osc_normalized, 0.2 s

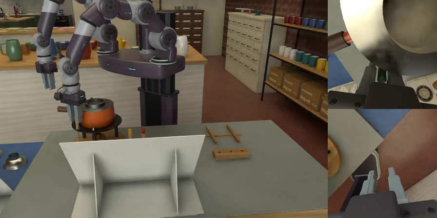R 388 -267 238, -1 0 -100, 10 -99 0, 25. L 480 39 175, -1 0 -100, -16 99 0, 25. Base. Camera 1108 936 645, -75 -54 -38, -58 82 -1

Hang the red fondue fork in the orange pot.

[0.000, 0.000, 0.000, 0.000, 0.000, 0.000, 0.47, 0.000, 0.008, 0.216, 0.000, 0.000, 0.000, 0.47, 0.000, 0.000, 0.000]
